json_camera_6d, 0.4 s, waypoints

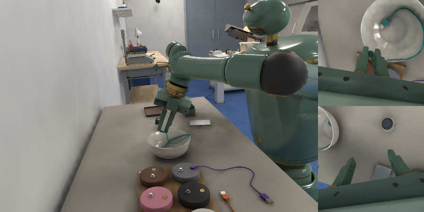R 63 -30 1005, -6 100 -3, -31 1 95, 70. L 14 72 757, -30 91 28, 95 30 5, 13. Camera 419, -8 -95 -31
{"right": {"position": [0.063, -0.030, 1.005], "rotation": [-0.948, -0.066, -0.311, -0.312, 0.012, 0.950], "gripper": 0.070}, "left": {"position": [0.014, 0.072, 0.757], "rotation": [0.036, -0.283, 0.958, 0.952, 0.302, 0.053], "gripper": 0.013}}

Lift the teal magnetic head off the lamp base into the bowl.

{"right": {"position": [0.063, -0.030, 1.005], "rotation": [-0.947, -0.076, -0.312, -0.314, 0.017, 0.949], "gripper": 0.070}, "left": {"position": [0.016, 0.097, 0.776], "rotation": [0.622, -0.051, 0.781, 0.730, 0.398, -0.556], "gripper": 0.000}}
